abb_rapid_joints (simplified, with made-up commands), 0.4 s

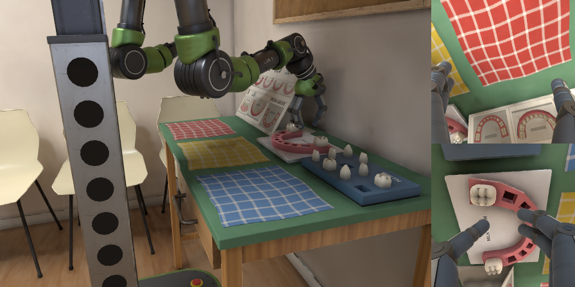R joints -30 4 99 -20 -67 -149, 502 -17 885, 0 0 -100, -100 -2 0, 37, tips 0 -27 145, 12 27 146, -12 27 146. L joints 31 -24 133 -22 -75 -147, 299 399 940, 0 0 -100, 42 91 0, 126, tips 0 75 145, 12 -74 147, -12 -74 147. Torso joints 703. Base. Camera -52 -913 1147, 26 92 -30, 96 -28 -4
T_ROB_R: MoveAbsJ [-29.9,3.5,98.8,-19.5,-66.9,-149.4], v10, fine, tool0;
T_ROB_R: g_MoveTo 36.7;
T_ROB_R: Set_thumb [0.0,-26.9,145.0];
T_ROB_R: Set_index [11.5,26.6,146.3];
T_ROB_R: Set_middle [-11.5,27.2,146.1];
T_ROB_L: MoveAbsJ [31.2,-23.6,132.9,-21.8,-75.4,-147.0], v10, fine, tool0;
T_ROB_L: g_MoveTo 126.1;
T_ROB_L: Set_thumb [0.0,75.2,145.4];
T_ROB_L: Set_index [11.5,-74.1,146.5];
T_ROB_L: Set_middle [-11.5,-74.1,146.5];
Set_torso [702.9];
Set_base [0.0,0.0,0.0];

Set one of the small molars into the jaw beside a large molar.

T_ROB_R: MoveAbsJ [-20.3,-4.0,107.2,-15.4,-66.0,-155.9], v200, fine, tool0;
T_ROB_R: g_MoveTo 40.4;
T_ROB_R: Set_thumb [0.0,-29.3,145.2];
T_ROB_R: Set_index [11.5,27.6,146.3];
T_ROB_R: Set_middle [-11.5,28.0,147.2];
T_ROB_L: MoveAbsJ [31.1,-23.6,132.8,-21.8,-75.4,-147.0], v10, fine, tool0;
Set_base [-0.1,0.0,0.0];
